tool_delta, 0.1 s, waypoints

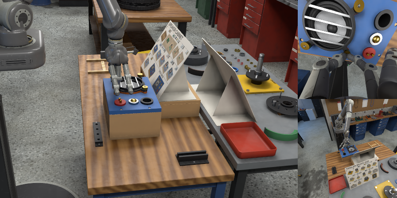R -113 697 1448, 1 100 -4, 36 -4 -93, 0, tips 0 -13 175, 30 119 162, 0 9 176, -30 125 157. Base. Camera 1694, 2 47 88, 100 -5 0

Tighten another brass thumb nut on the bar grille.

R502499505500497583520t500491503i500504496m500512505r500500500 B500500500
